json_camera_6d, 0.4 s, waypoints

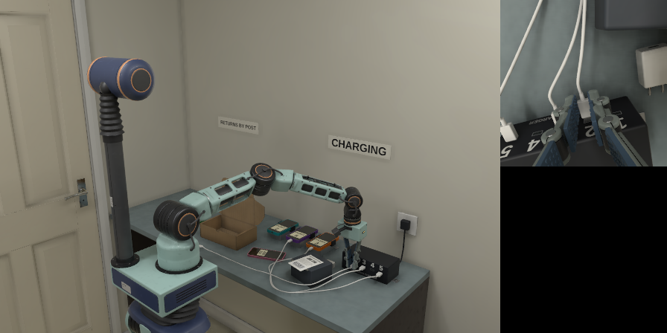R 397 376 1782, 8 93 36, -73 -20 66, 15. Base. Camera 938, -1 -96 -29
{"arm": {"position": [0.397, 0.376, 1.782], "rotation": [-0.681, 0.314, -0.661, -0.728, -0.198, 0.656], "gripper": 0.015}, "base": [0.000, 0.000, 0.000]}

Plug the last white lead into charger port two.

{"arm": {"position": [0.406, 0.373, 1.790], "rotation": [-0.680, 0.335, -0.653, -0.728, -0.199, 0.656], "gripper": 0.000}, "base": [0.000, 0.000, 0.000]}
